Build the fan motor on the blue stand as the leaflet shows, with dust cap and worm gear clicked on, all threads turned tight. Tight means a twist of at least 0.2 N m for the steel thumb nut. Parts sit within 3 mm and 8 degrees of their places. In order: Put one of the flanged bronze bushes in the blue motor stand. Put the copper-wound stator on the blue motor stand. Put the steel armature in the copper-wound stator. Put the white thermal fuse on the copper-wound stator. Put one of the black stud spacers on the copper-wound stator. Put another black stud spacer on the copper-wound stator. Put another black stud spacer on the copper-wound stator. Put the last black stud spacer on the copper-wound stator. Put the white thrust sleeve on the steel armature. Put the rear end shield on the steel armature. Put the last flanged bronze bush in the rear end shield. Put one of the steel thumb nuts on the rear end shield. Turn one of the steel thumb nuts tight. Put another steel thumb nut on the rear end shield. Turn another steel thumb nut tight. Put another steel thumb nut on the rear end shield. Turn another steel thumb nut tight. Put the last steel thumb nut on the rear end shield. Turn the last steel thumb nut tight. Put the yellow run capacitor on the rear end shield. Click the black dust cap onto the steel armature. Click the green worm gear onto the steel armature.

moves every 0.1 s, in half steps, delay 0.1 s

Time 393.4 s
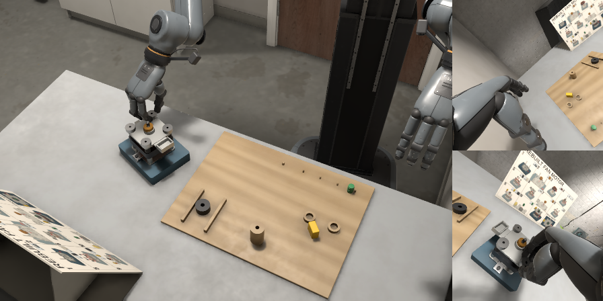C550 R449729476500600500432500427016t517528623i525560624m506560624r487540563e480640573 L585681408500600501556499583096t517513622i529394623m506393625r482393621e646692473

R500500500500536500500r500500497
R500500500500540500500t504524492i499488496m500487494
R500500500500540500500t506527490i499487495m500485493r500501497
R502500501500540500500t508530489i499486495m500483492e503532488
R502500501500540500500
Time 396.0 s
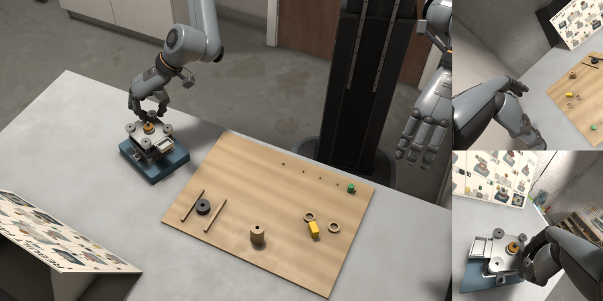C550 R449729475500600500401500484022t517525623i525562624m506566626r486543556e483659567 L585681408500600501556499583096t517513622i529394623m506393625r482393621e646693473

R500500500r500499505
R499500502r500499505
R498500506t500501500m500499500r500499505
R500500508500492500500
R498498506500464500500
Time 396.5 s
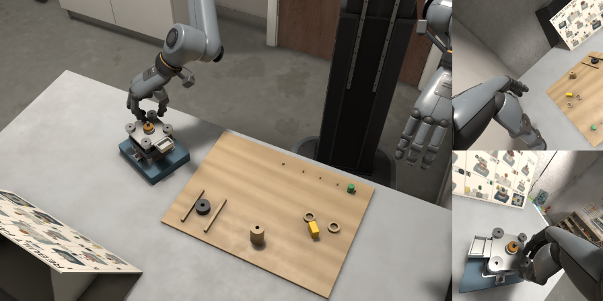C550 R449729476500600500401500484026t517525624i525568624m506568625r487541565e483659568 L585681408500600501556499583096t517513622i529394623m506393625r482393621e646693473

R498496501500438500500e493440533
R499498502500434500500
R502500501500440500500i500498501m500496500
R500502500500450500500i500497501m500495500
R499502498500460500500i500496500m500495500
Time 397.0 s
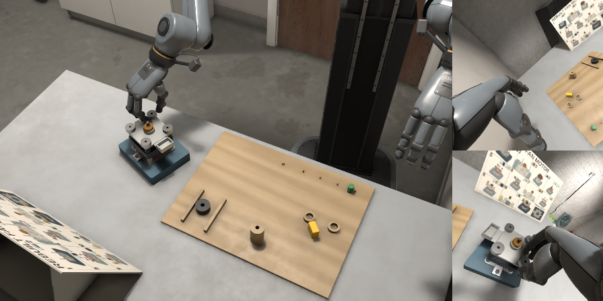C550 R449729477500600500419500441025t517525624i525568624m506567625r487541566e482646574 L585680409500600501556499583096t517513622i529394623m506393625r482393621e646693473

R500500500500478500500i499494500m500494500
Ri499494500m500495500
Ri500499500m500494500
Rt500507498i500495498m500496498
Rt502520494i499489496m500492495r500500498
R502500501t503530489i499484494m500487492r500500497
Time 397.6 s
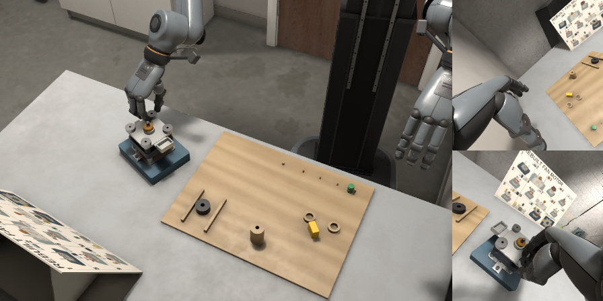C550 R448729476500600500432500427019t517526624i525563625m506559626r487541566e481642574 L585681408501600501556499583096t517513622i529394623m506393625r482393621e646693473

R502500501500504500500t503527490e499498498
R500500500500518500500t502520494i499488496m500490496r500500497
R500500500500532500500t503520494r500500497
R502500501500538500500i499488496
R502500501500540500500m500490495r500500497
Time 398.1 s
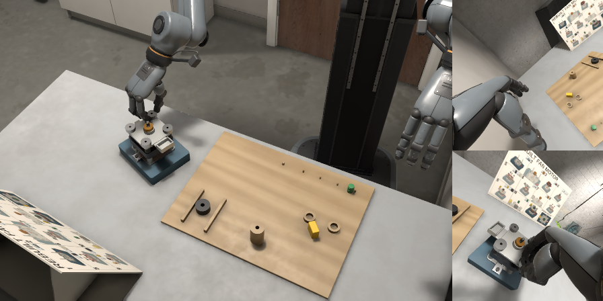C550 R449729476500600500423500436015t515528623i525562625m506559624r487541562e482645574 L585681408500600501556499583096t517513622i529394623m506393625r482393621e646692473

R502500501500540500500t506524492i499487495m500488494
R502500501500540500500t508527491i499486495m500486493r500501497e502532484
R501500502500540500500t510530489i499485495m500484492
R501500502500540500500r500501498
R501500502500542500500t512530489r500501499
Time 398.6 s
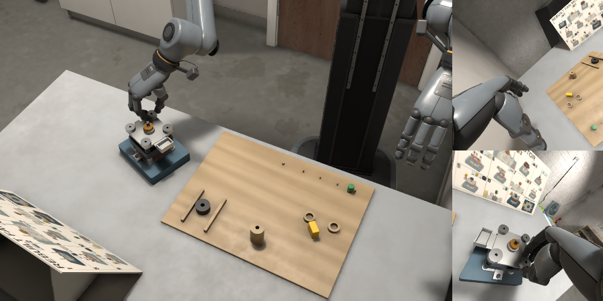C550 R448729476500600500405500468014t511529622i525560624m506560625r487542558e483654571 L585681408501600501556499583096t517513622i529394623m506393625r482393621e646693473

R504500501500538500500t513529489i499485494r500501499
R501498498500484500500
hold
R501498498t513529488m500488493
Ri498482493
